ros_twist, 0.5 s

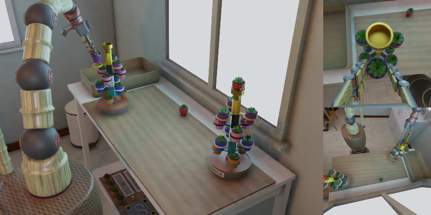R 640 379 357, 33 -18 -93, -45 -89 1, 46. Base. Camera -464 -925 992, 68 54 -50, 61 -79 -2

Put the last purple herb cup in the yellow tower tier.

twist: {linear: {x: 0.001, y: -0.003, z: -0.060}, angular: {x: -0.04, y: 0.00, z: 0.00}}
gripper: {position: 0.044}
cmd_vel: {linear: {x: 0.000, y: 0.000}, angular: {z: 0.000}}
